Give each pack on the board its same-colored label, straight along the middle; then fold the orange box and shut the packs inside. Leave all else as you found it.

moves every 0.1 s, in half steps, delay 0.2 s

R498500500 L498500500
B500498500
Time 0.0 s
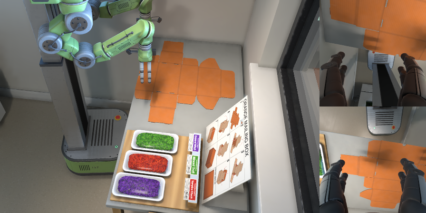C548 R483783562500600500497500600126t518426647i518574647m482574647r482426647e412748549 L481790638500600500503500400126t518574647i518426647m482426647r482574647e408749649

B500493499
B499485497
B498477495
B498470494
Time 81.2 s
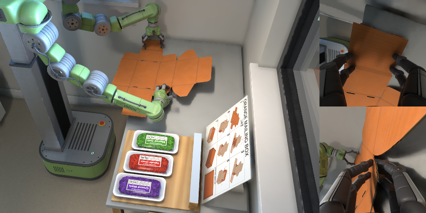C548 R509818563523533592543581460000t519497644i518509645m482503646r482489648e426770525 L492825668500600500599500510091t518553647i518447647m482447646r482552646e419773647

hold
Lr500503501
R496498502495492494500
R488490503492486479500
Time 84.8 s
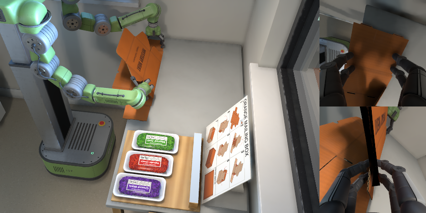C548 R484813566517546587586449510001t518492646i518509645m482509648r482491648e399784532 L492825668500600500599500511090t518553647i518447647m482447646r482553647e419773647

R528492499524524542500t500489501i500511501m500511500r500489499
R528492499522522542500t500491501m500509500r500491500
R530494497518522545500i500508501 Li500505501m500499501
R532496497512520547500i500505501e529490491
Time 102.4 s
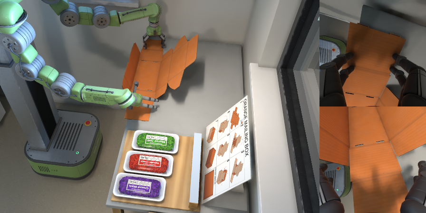C548 R474825552521574564595500469126t519399627i518602629m482602629r482399630e386778531 L493826668500600500599500511090t518553647i518447646m482445646r482552646e418763651

R532502519 L488534499i500499501
R539500512502500500500 Lm500496500
R534500515502496498500 Lr500502500
R516500525506492497500 Lm500497501r500503500
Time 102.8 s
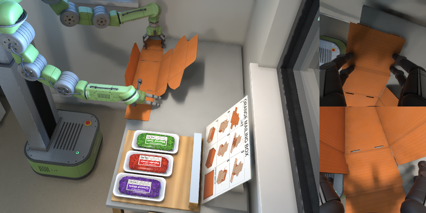C548 R478826555520574564595500470126t518399627i518602629m482602629r482399630e389777531 L493825668500600500599500511090t518553647i518448646m482445646r482552647e418764651

R497498532510488497500
R483498532512488497500
R477500532510488497500 Li500498501m500498501r500503501
R484504544
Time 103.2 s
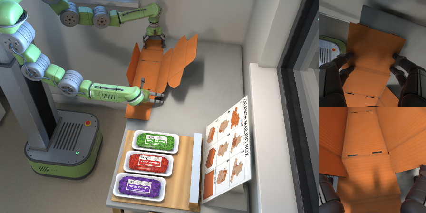C548 R480825559517570570597500476126t518399627i518604627m482602629r482399630e394775531 L493826668500600500599500511090t518553647i518447646m482445646r482553646e418763651

R500504548502496500500 Li500498501m500498501
R514504541i500499501
R521502530502498500500
R524498526506498499500 Lm500499501
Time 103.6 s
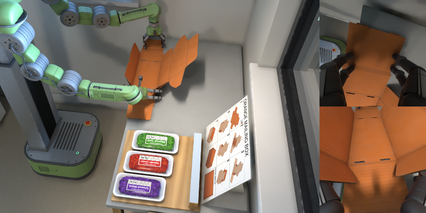C548 R479825567516566573598500479126t519399627i518602629m482602629r482399630e393776533 L493825668500600500599500511090t518553647i518447647m482446647r482553647e419763651

R520498526512496499500i500499501
R511498527518492498500
R500496526524490496500
R492492523526494496500
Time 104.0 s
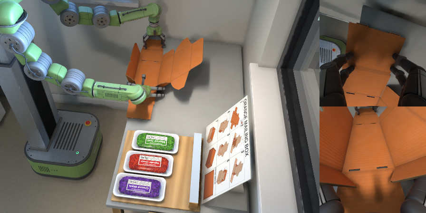C548 R482824571514559579598500482126t518399627i518602629m482602629r482399630e399774533 L493825668500600500599500511090t518553647i518447647m482446647r482553647e419763651

R486490519526496496500 Lm500500501
R482488520526496496500i500497502 Lm500501500
R482490518522496496500i500496503 Li500498500
R489496513514496499500
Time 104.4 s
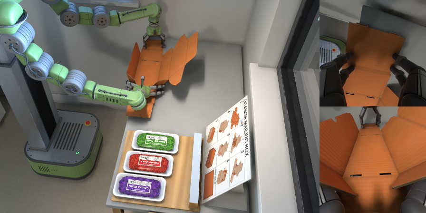C548 R480822575514543589599500485126t519399627i518604627m482602629r482399630e398775532 L493825668500600500599500511090t518553647i518447647m482446647r482553647e418763651

R497498508
R499500508500498500500t500501500 Li500497501m500501501
Lr500501500
R499502506 Lm500502501
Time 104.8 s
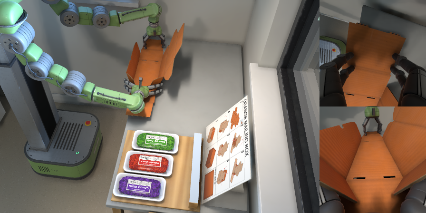C548 R479821576514537592599500485126t519399627i518602629m482602629r482399630e398776531 L493825668500600500599500511090t518553647i518447646m482446646r482553647e418764651

Rm500496504r500505504
Rm500490508r500510508
Rm500486510r500514510 Li500497501
Rm500485509r500515509 Lm500503501r500501501
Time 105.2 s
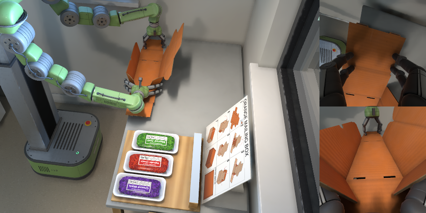C548 R479821576514537592599500485126t519400627i518602629m482598632r482403633e397776531 L493826668500600500599500511090t518553647i518447647m482446646r482554646e418763651

Rm500485508r500515508
Rm500484508r500515507
Rm500484507r500513505 Li500496501
Rm500484507r500510503 Lm500504501r500500501
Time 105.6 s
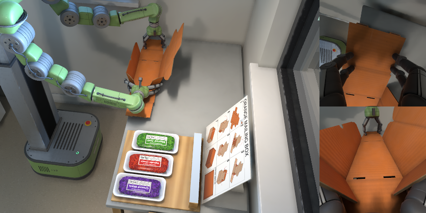C548 R479821576514537592599500485126t519400627i518601629m482584641r482421643e397776531 L493825668500600501599500510090t518553647i518447647m482446646r482554646e418763651

Rm500484507r500512504
hold
Li500496500
Rr500507502 Lm500505501
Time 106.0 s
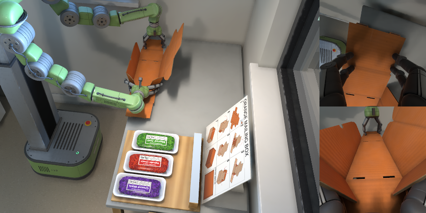C548 R479821575514537592599500485126t519400627i518601629m482582642r482425644e397776531 L493825668500600501599500510090t518553647i518447647m482446646r482553646e418763651

hold
L490532499t500498500i500499500r500498501
R499500508496496502500r500507503 L492514499t500492500i500507500m500509500r500492500
R499500508494496503500 L494492501t500488500i500512500m500513500r500488500
R497498508492496503500 L498468500i500512500m500512500
R494494505492498501500 L502448502t500494500i500505500m500505500r500489500
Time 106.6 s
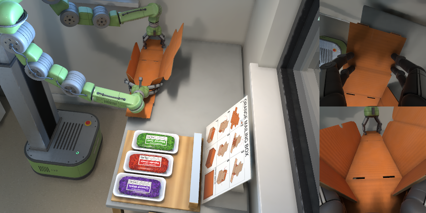C548 R479821576514539591599500485126t519400627i518601630m482581643r482423644e397776532 L493825668499600500599501511077t518546647i518453646m482452646r482549646e418764651

R494486497494498501500m500488505r500510504 L500454500t500497500i500505500m500505500r500495500
R493486491494498501500 L498472498t500497500m500504500r500496500
R495484486494500501500r500511504 Li500513499m500514499r500488499
R492486481494500501500e494502497 Li500501500m500501500r500499500
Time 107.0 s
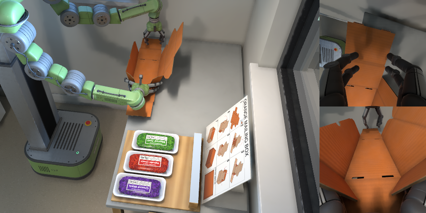C548 R479819576513543589599500486126t519400627i518601630m482579644r482422643e396776532 L493817669500600500599500511063t518539647i518461647m482460646r482540646e418760651

R490484475494500501500m500489504e495502492 Lm500499500r500501500
R489486469494498501500e495500490 L498498500
R484490461 Li500498500
R481494451 L496500498500498500500
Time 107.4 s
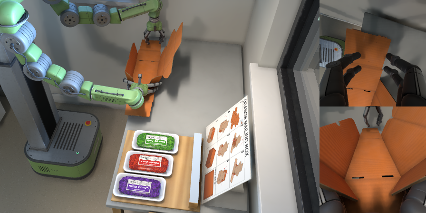C548 R477817571513546588599500486126t519400627i518601630m482579644r482422643e394777531 L493817669500600500599500511060t518538647i518463646m482463646r482537646e418760651

R481498446 L493504485494482503500
R481500444 L489510469484460505500
R481500444 L488510455477442508500
R481498444 L485508449473430511500
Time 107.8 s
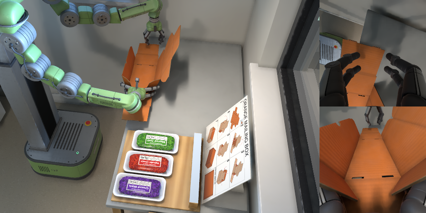C548 R474816561512547588599500486126t519400627i518601630m482579644r482422643e392776527 L492818666498600495597503524060t518538647i518462646m482462646r482537646e418759651

R481500446 L483498447473426515500
R481502448500500500500 L483488447472426519500
R481506451 L483484447472428525500
R484508455502500500500 L483486447473428529500e503484506
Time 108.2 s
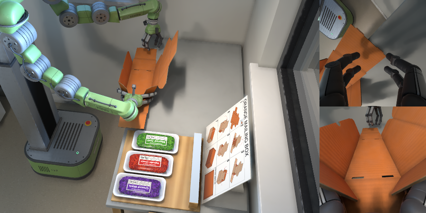C548 R470816550512546588599500486126t519400627i518601630m482579644r482422643e391776523 L490818655496597475573520566060t518538647i518462646m482462646r482538646e417756652

R486512457504500500500e505496487 L485490449473430533500e503500506
R486512457 L485494451473432537500e503504506
R489508471 L486494453474434541500e505504506
L484496455474434543500e501508506
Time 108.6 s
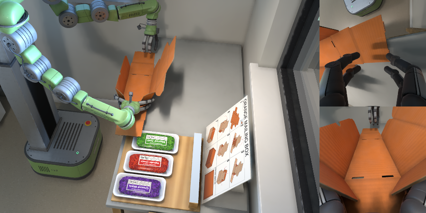C548 R467819541513544589599500486126t519400627i518601630m482579644r482422643e391775519 L487816644492589455526545585060t518538647i518462646m482462646r482538646e416755652

Re502498500 L484498457474436547500e501516506
L484498459474440549500e500514504
R498498500e504496500 L484498461477444552500e503516506
Re502502500 L485500463477446556500
